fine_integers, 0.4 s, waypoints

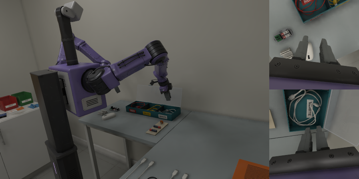R 603 -185 146, 36 7 -93, 82 44 35, 15. L 405 142 208, 29 -12 -95, -41 -91 -1, 32. Base. Camera -336 -1012 573, 60 76 -26, 76 -64 -12
60264,-18507,14612,14814,24209,3597,1527,40501,14177,20754,29735,-6412,4858,3213,0,0,0

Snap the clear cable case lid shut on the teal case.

51237,-24260,18413,18625,21969,3725,1527,50653,18216,19695,27132,-9540,7598,3213,6,0,0
